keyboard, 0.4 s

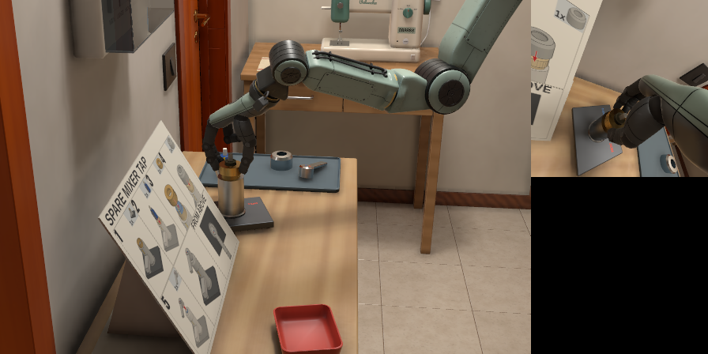R -72 656 1550, 0 100 0, -89 0 46, 41, tips 20 26 149, 31 85 150, 8 86 149, -13 48 72. Base. Camera 790, 0 41 91, 100 0 0

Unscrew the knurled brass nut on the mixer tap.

> q29 x15 ring 0 1 -3
